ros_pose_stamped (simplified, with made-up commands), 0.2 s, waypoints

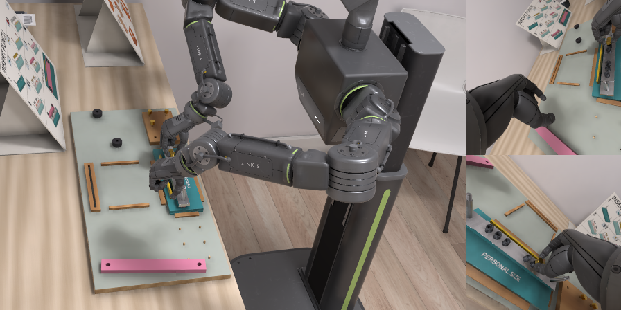R 463 -46 78, 0 0 -100, 100 -1 0, 3, tips 13 28 105, 13 50 105, 5 37 60, -9 34 52, -18 34 47. L 536 199 173, 1 0 -100, -76 64 -1, 18, tips 12 -18 104, 13 -60 106, 6 -37 62, -9 -34 55, -18 -33 50. Base. Camera 827 1305 1208, -29 -73 -62, -96 26 14
right_pose: {position: {x: 0.4629, y: -0.0461, z: 0.0779}, orientation: {x: -0.709, y: -0.705, z: 0.002, w: 0.000}}
right_gripper: {position: 0.0027}
right_thumb: {thumb_x: 0.0127, thumb_y: 0.0280, thumb_z: 0.1046}
right_index: {index_x: 0.0131, index_y: 0.0496, index_z: 0.1054}
right_middle: {middle_x: 0.0049, middle_y: 0.0370, middle_z: 0.0599}
right_ring: {ring_x: -0.0088, ring_y: 0.0339, ring_z: 0.0525}
right_little: {little_x: -0.0180, little_y: 0.0336, little_z: 0.0475}
left_pose: {position: {x: 0.5362, y: 0.1988, z: 0.1726}, orientation: {x: -0.421, y: 0.907, z: -0.003, w: 0.003}}
left_gripper: {position: 0.0179}
left_thumb: {thumb_x: 0.0122, thumb_y: -0.0181, thumb_z: 0.1044}
left_index: {index_x: 0.0126, index_y: -0.0605, index_z: 0.1055}
left_middle: {middle_x: 0.0056, middle_y: -0.0368, middle_z: 0.0620}
left_ring: {ring_x: -0.0087, ring_y: -0.0336, ring_z: 0.0552}
left_little: {little_x: -0.0183, little_y: -0.0328, little_z: 0.0500}
base: {forward: 0.0000, left: 0.0000, turn_left: 0.000}

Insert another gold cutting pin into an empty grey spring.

right_pose: {position: {x: 0.4631, y: -0.0462, z: 0.0752}, orientation: {x: -0.709, y: -0.705, z: -0.002, w: -0.002}}
right_gripper: {position: 0.0003}
right_thumb: {thumb_x: 0.0129, thumb_y: 0.0310, thumb_z: 0.1037}
right_index: {index_x: 0.0135, index_y: 0.0463, index_z: 0.1046}
right_middle: {middle_x: 0.0049, middle_y: 0.0368, middle_z: 0.0596}
right_ring: {ring_x: -0.0079, ring_y: 0.0340, ring_z: 0.0536}
right_little: {little_x: -0.0176, little_y: 0.0337, little_z: 0.0475}
left_pose: {position: {x: 0.5363, y: 0.1993, z: 0.1724}, orientation: {x: -0.421, y: 0.907, z: -0.003, w: 0.003}}
left_gripper: {position: 0.0181}
left_thumb: {thumb_x: 0.0123, thumb_y: -0.0186, thumb_z: 0.1044}
left_index: {index_x: 0.0122, index_y: -0.0604, index_z: 0.1055}
left_middle: {middle_x: 0.0056, middle_y: -0.0368, middle_z: 0.0621}
left_little: {little_x: -0.0183, little_y: -0.0328, little_z: 0.0486}
base: {forward: -0.0003, left: 0.0000, turn_left: 0.000}
